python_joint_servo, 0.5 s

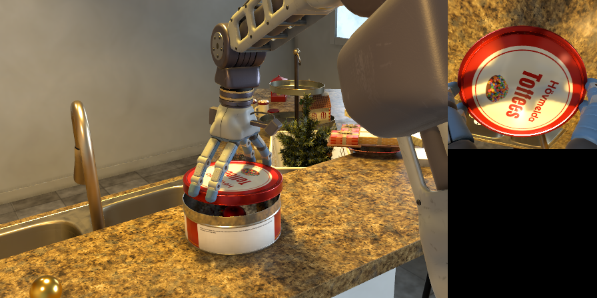R joints 4 20 95 5 63 -122, 769 -20 99, 4 8 -100, -43 90 5, 126, tips 18 -96 131, 18 97 132, -18 96 133, -18 -96 133. Torso joints 516. Camera 29 419 477, 82 -47 -34, -51 -86 -5
arm.servo_j([0.072, 0.348, 1.663, 0.090, 1.098, -2.126])
arm.gripper.move(0.126)
arm.move_thumb(0.018, -0.096, 0.131)
arm.move_index(0.018, 0.097, 0.132)
arm.move_middle(-0.018, 0.096, 0.133)
arm.move_ring(-0.018, -0.096, 0.133)
torso.move(0.516)

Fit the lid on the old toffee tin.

arm.servo_j([0.074, 0.352, 1.699, 0.106, 1.060, -2.138])
arm.move_thumb(0.017, -0.072, 0.143)
arm.move_index(0.019, 0.059, 0.149)
arm.move_middle(-0.017, 0.060, 0.149)
arm.move_ring(-0.017, -0.060, 0.149)
